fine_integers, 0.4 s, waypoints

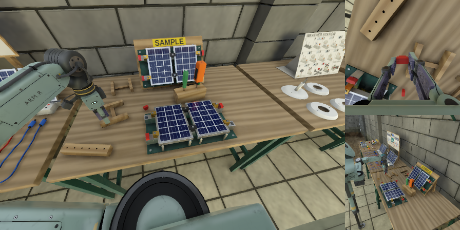R 616 216 948, 1 1 -100, 85 52 1, 29. Base. Head -11 49. Camera 233 -15 1341, 65 -13 -75, -20 -98 0
61589,21649,94796,15310,27401,207,2874,0,0,0,-1986,8490

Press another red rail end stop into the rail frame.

62753,9277,94618,20395,23805,31,1895,9,-8,-2,-1977,8490
